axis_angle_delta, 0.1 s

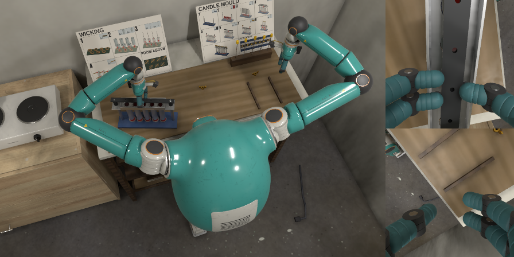R 328 -401 1123, 2 1 -100, 85 -53 1, 27, tips 0 -22 146, 12 21 147, -12 21 146. L 378 227 1050, -1 0 -100, -95 30 1, 14, tips 0 18 130, 12 -13 131, -12 -13 130. Base. Camera -417 200 2193, 46 -11 -88, -27 -96 -2

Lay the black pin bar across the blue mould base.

right position: 0.0 0.0 0.0; gripper: 2.7; thumb: 0.0 0.0 0.0; index: 0.0 0.0 0.0; middle: 0.0 0.0 0.0
left position: 0.0 0.0 -0.1; gripper: 0.0; thumb: 0.0 -1.4 -1.0; index: 0.0 1.3 -0.7; middle: 0.0 1.2 -0.6
base: 0.0 0.0 0.0
